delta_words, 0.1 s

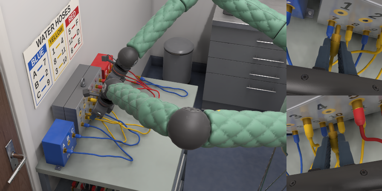R -167 1109 1381, -52 85 -9, 24 26 94, 15. L -200 1116 1239, -45 86 25, 25 -14 96, 15. Base. Camera 1238, 0 63 78, 100 -1 0

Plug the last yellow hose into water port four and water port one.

R left 4 up 1 away 2 close 14 L left 4 away 1 close 14 B500500500
